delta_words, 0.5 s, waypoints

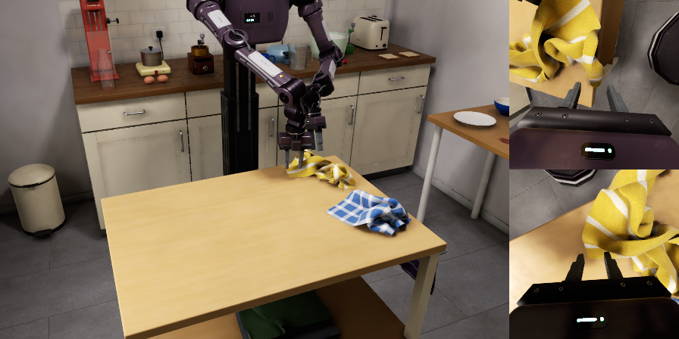R 141 734 1422, 0 100 1, 100 0 7, 37. L 242 736 1577, 13 94 -31, -35 34 87, 49. Base. Camera 1597, 0 47 88, 100 0 0

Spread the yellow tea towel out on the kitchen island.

R left 1 down 26 tipaway 0 L left 1 down 31 tipaway 0
